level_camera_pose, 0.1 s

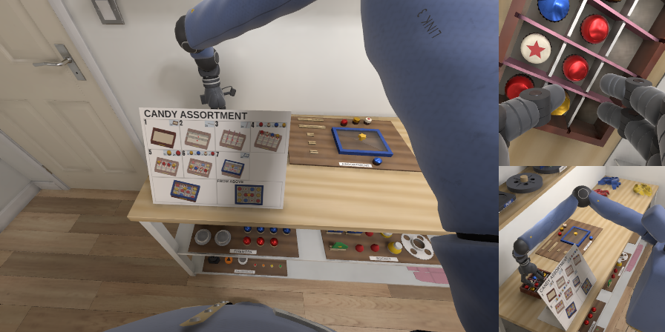R -117 493 633, 8 98 -20, 37 -21 -91, 32, tips 0 -28 177, 15 27 178, -15 27 178. Base. Camera 555, 0 75 67, 100 0 0
R471623408508598480537479409032t500500500i500500500m500500500 B500500500

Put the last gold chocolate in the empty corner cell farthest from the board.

R470623408508598480537479409032m500499500
